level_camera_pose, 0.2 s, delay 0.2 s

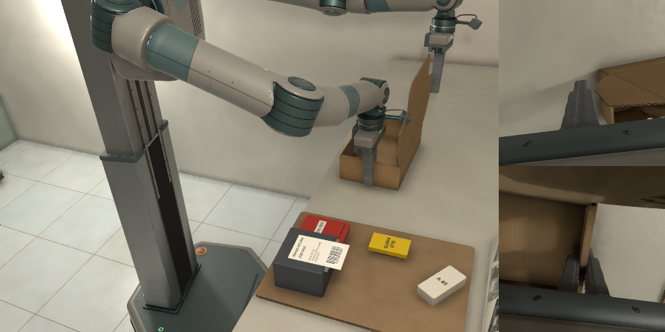R 250 821 1122, 2 100 1, -48 1 -88, 9. L 485 689 1363, -9 98 -17, -47 -19 -86, 0. Base. Camera 843, -6 55 83, 100 10 0
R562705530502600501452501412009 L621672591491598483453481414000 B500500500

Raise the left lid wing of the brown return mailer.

R562708530502600502452502412005 L612672587489594468455467417000
